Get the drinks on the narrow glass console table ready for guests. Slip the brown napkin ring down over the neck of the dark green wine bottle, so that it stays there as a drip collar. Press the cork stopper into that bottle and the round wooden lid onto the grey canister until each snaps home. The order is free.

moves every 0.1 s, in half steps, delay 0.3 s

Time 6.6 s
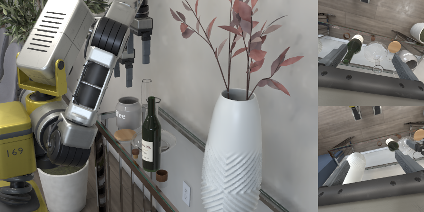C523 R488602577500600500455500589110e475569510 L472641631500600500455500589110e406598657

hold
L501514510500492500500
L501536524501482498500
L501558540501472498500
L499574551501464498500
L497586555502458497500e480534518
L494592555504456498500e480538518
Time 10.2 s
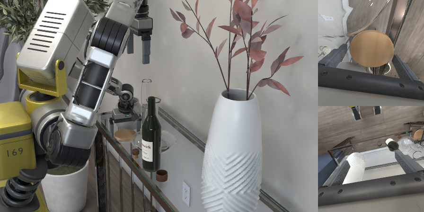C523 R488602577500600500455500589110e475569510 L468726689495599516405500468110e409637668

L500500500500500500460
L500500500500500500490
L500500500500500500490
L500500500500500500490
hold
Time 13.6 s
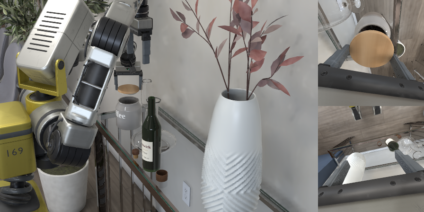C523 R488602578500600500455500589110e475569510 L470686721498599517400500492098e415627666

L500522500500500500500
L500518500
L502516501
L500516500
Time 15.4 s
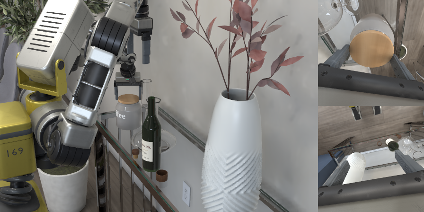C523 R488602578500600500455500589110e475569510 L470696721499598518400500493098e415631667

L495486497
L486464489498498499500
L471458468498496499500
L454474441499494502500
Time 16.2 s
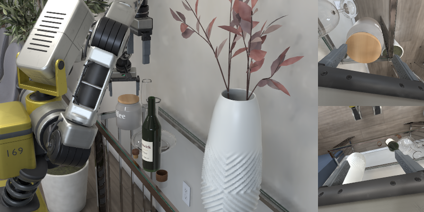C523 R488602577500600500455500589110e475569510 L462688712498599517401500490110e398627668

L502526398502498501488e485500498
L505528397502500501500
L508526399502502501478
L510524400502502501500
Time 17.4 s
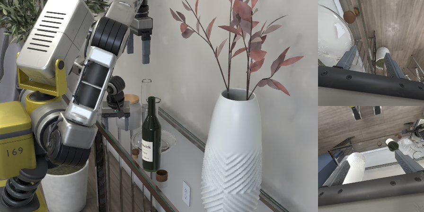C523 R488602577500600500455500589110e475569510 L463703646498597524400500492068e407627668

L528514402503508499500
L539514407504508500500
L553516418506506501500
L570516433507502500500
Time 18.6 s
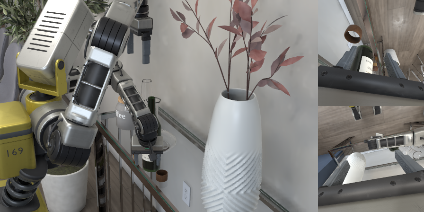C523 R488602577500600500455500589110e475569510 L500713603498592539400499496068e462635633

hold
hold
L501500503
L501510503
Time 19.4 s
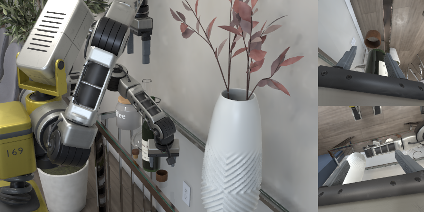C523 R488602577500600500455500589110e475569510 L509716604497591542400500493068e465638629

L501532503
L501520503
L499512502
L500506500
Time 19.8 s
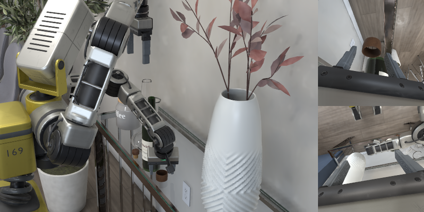C523 R488602577500600500455500589110e475569510 L508725605497591542400500493068e465643628

hold
hold
L500498500500500500460
L500498500500500500460
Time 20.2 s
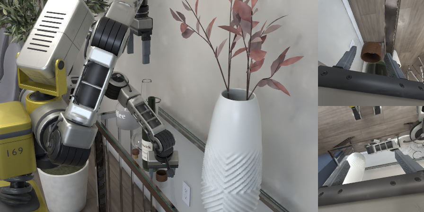C523 R488602577500600500455500589110e475569510 L508727605497591542400500493068e465644628

L500500500500500500460
hold
hold
L500500500500500500460
L500500500500500500490
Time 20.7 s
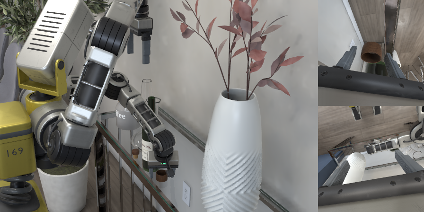C523 R488602577500600500455500589110e475569510 L508727605497591542400500493068e465644628

L500500500500500500490
L500500500500500500490
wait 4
L497472498500504500500
L490444494500510500500
Re499500502 L475426487500524500500e487438525
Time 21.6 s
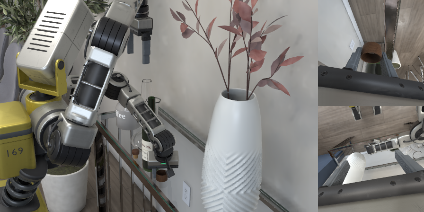C523 R488602577500600500455500589110e475569510 L508727605497591542400500493044e465644628

L457418483500538500500
L447414484500550500500
L441412489501556503500
L441410501501554503500
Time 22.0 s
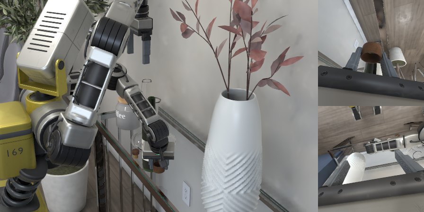C523 R488602577500600500455500589110e475569510 L503712603506591542401501511044e462632633

L445408513501552503500
L452408524501548503500
L459406531499544502500
L467404538500540500500
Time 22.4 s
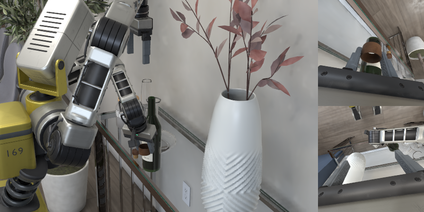C523 R488602577500600500455500589110e475569510 L491692603522591536414500550044e450617644

L472402541500538500500
L480400544502536501500
L490400546502532501500e406482527
L507402546500532500500
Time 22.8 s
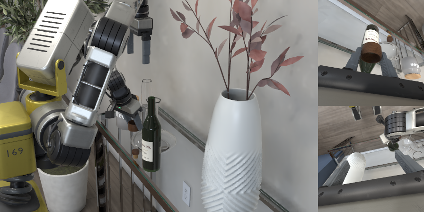C523 R488602577500600500455500589110e475569510 L483671611532591528434501575044e428608656

L525408544500532500500
L552430537500528500500
L573452526502524501500
L572478514502518501500
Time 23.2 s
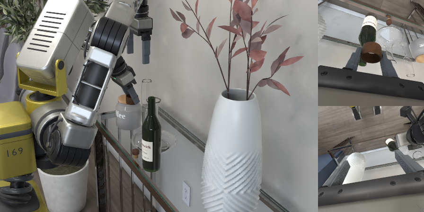C523 R488602577500600500455500589110e475569510 L484650621538591519454501589044e412606661

L558494505501510498500
L532500501501504498500
L512500500
hold
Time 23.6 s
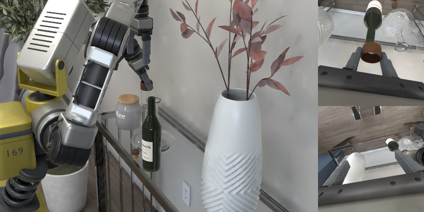C523 R488602577500600500455500589110e475569510 L498643624539591514467500594044e419606659

hold
L501516498e497500501
L503532499e501506503
L503538499e501512506
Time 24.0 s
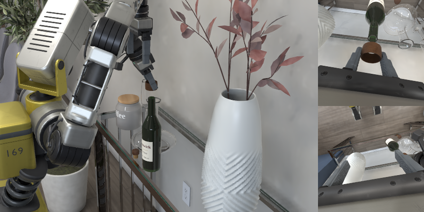C523 R488602577500600500455500589110e475569510 L500643624540591514467500595044e421606659

L500540500e500514507
L500546500
L500552500
L500554500
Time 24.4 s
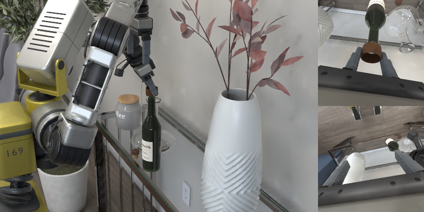C523 R488602577500600500455500589110e475569510 L500651624540591514467500594044e421608659

L498556499
L500550500
L500542500
L500532500
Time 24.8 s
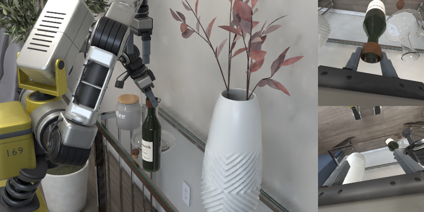C523 R488602577500600500455500589110e475568510 L500663624540591514467500594044e422613661

L500522500
L500512500
L500506500500500500516
hold
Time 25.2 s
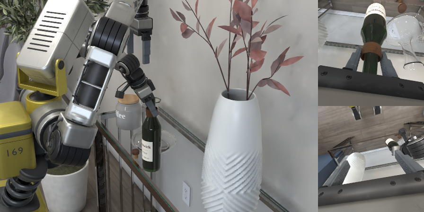C523 R488602577500600500455500589110e475568510 L500670624540591514467500594044e423616662

hold
hold
hold
hold
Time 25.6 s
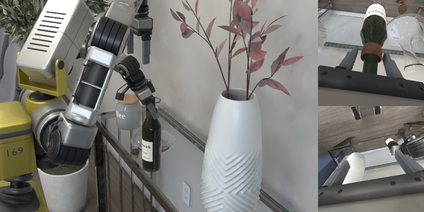C523 R488602577500600500455500589110e475568510 L500671624540591514467500594060e423616662

L489476498
L473458495499500502500e477478500
L445472494497496505500e462484505
L418502499496490510497e449500513
L415528516495482511500
L422548534493476515500
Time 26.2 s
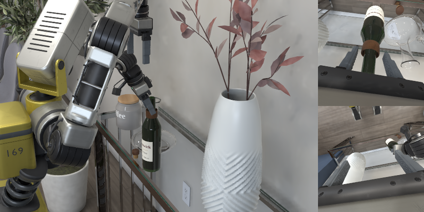C523 R488602577500600500455500589110e475569510 L494666623538591514466500594060e418614662

L436562547492472516500
L451572549491474515500
L465582544492480514500
L480588537494486510500
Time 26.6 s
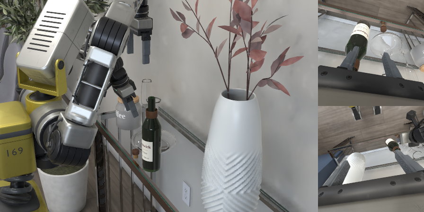C523 R488602577500600500455500589110e475568510 L477675630527595515451500587057e406619666

L497592528495488509500e504526505
L511592523496486507500e528518501
L529584522498480503500
L538574521498476503500
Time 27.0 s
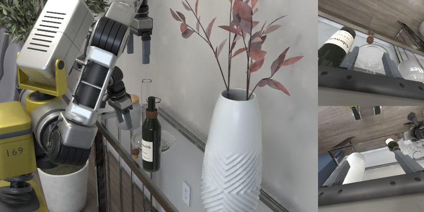C523 R488602577500600500455500589110e475569510 L472694639517598512440500580057e403627668

L537554516499476502500
L530534512500480500500
L517516506
hold
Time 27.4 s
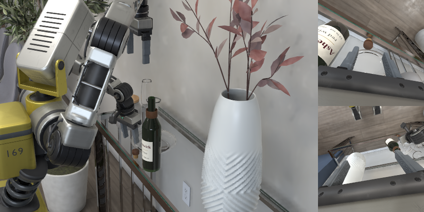C523 R488602578500600500455500589110e475569510 L480710643511599513428499569057e413632667

hold
hold
L502514501
L502528501500498500500
L502534501
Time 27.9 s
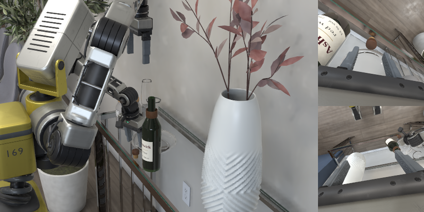C523 R488602577500600500455500589110e475569510 L482712644511598513425500566057e416632667

L502532501
L500528500
L502520501
L500512500
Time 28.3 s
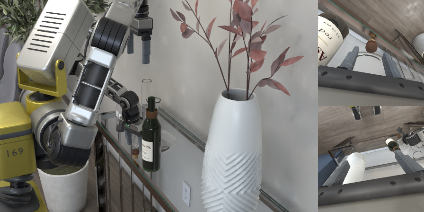C523 R488602577500600500455500589110e475569510 L482718644511598513424499565057e418635666

hold
L500502500
L500500500498500499460
L500500500500500500460
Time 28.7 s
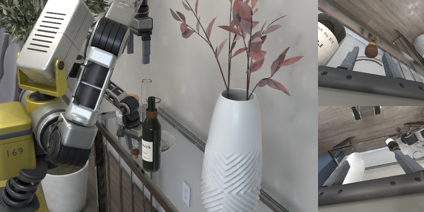C523 R488602577500600500455500589110e475569510 L482722644511598513424499565057e418637666

L500500500500500500460
L500500500500500500471
L500500500
hold
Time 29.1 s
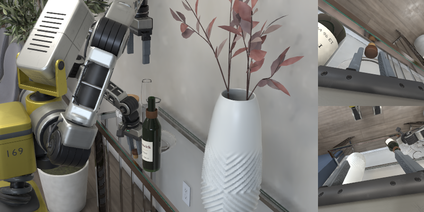C523 R488602577500600500455500589110e475569510 L482722644511598513424500565028e418637666

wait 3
L496470502500504500500
L491436504500506500500
L481414507500514500500
L476404509500522500500e447458505
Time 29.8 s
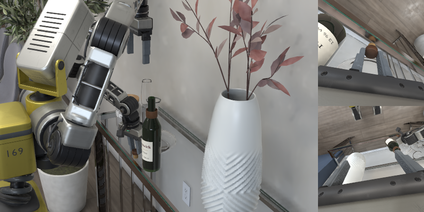C523 R488602578500600500455500589110e475569510 L482720644511598513425500566028e417636666

L477396507499528502500e446462504
L485394502499532502500e458468500
L500394496500532500500
L516394489502532501500
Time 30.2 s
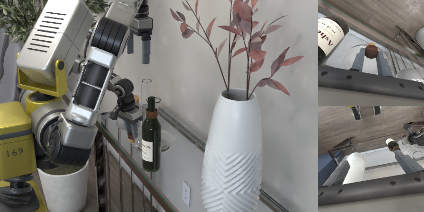C523 R488602577500600500455500589110e475569510 L478699646514598511436500577028e406628668

L527396484501530503500
L530398478499530502500
L529398476500530500500
L528398473500530500500e532454482
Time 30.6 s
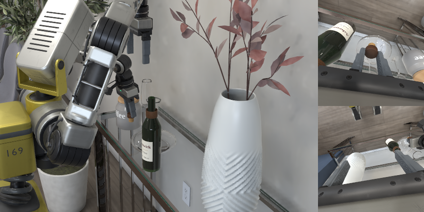C523 R488602577500600500455500589110e475569510 L480676644516598508456500590028e405621667

L531400470500530500500e534452479
L534404464500532500500e541454476
L542416455500532500500
L551432447500532500500
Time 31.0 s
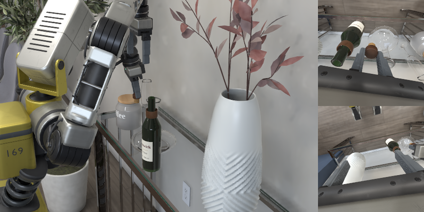C523 R488602577500600500455500589110e475569510 L486653637517599504479500598028e412611663

L552454450500526500500
L544474459501518498500
L525488478501510498500
hold
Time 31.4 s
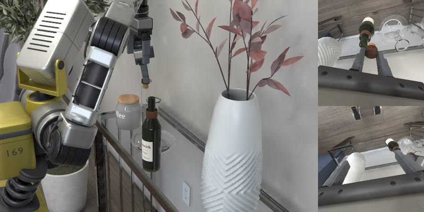C523 R488602577500600500455500589110e475569510 L496638627516599500502500600028e424604656

hold
hold
L500520500
L500540500
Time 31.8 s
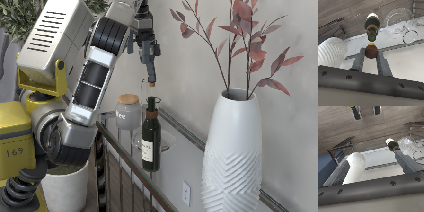C523 R488602577500600500455500589110e475569510 L499636624517599499506500600028e428603654

L500544500
L498538499e496510507
L498530499e494506506
L500522500
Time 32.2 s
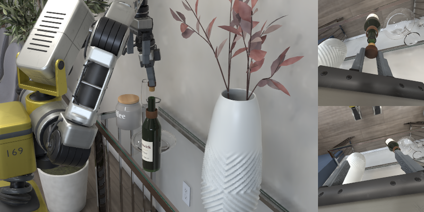C523 R488602578500600500455500589110e475569510 L499643624517598499506500600028e427605656

L500520500
L500520500
L500518500
L500516500
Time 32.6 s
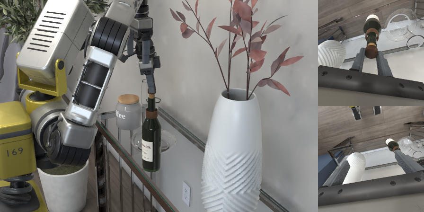C523 R488602577500600500455500589110e475569510 L499648624517599499506500600028e427607657

L500516500
L500516500
L500518500
L502522501499500502500
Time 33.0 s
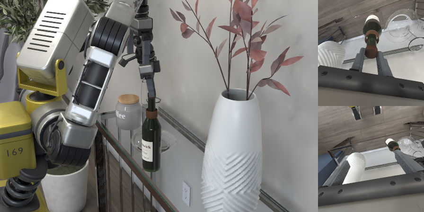C523 R488602577500600500455500589110e475569510 L499652624517598499506500600028e427609657

L502522501
hold
hold
L500514500
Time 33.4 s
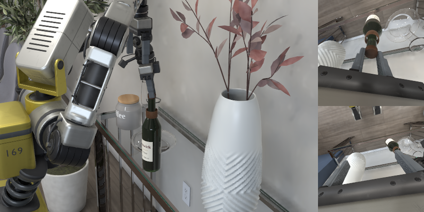C523 R488602577500600500455500589110e475568510 L499652624518598499506500600028e427609658

L500506500
L500500500
L500498500
L500496500
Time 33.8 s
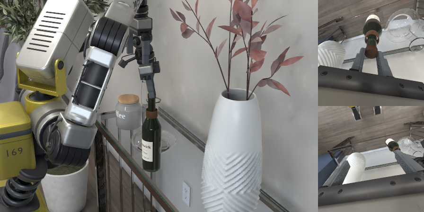C523 R488602577500600500455500589110e475569510 L499652624518598499506500600028e427609658

hold
hold
L500496500500500500522
hold
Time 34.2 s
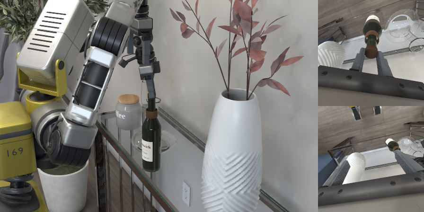C523 R488602577500600500455500589110e475569510 L499652624517599499506500600028e427609657

hold
hold
L498488499
L494464499
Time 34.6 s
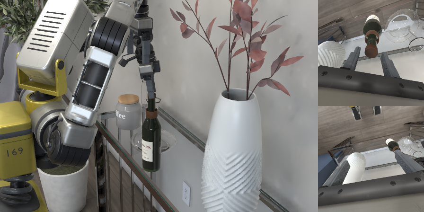C523 R488602577500600500455500589110e475569510 L499651624517598499506500600050e427609657

L475452491
L445458482e462480505
L425466477e450482509
L420470477e449488511
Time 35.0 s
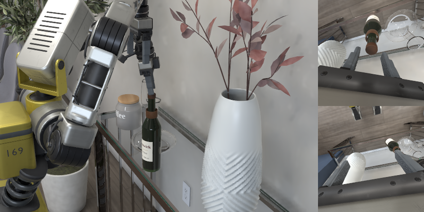C523 R488602577500600500455500589110e475569510 L497645623517599499506500600050e425606657

L428474476e455492508
L442480480
L461488487
L482496496
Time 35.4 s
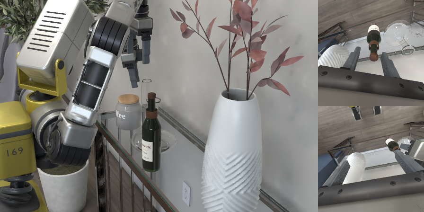C523 R488602577500600500455500589110e475569510 L481638618518598499506500600050e415603659

hold
hold
hold
hold
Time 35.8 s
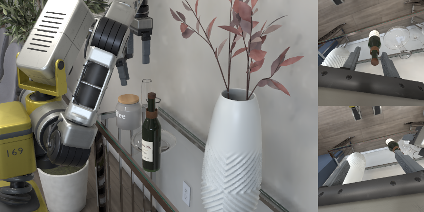C523 R488602577500600500455500589110e475569510 L475637617517598499506500600050e411603660

hold
hold
hold
hold
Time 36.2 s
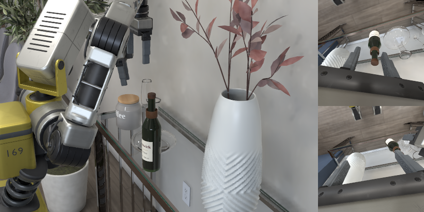C523 R488602577500600500455500589110e475569510 L475637617517599499506500600050e412603660

hold
hold
hold
hold
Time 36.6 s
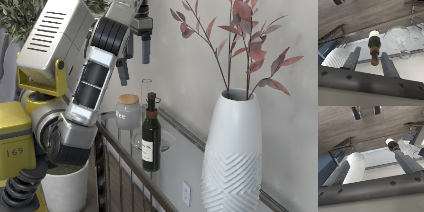C523 R488602577500600500455500589110e475569510 L475637617517599499506500600050e412603660

done
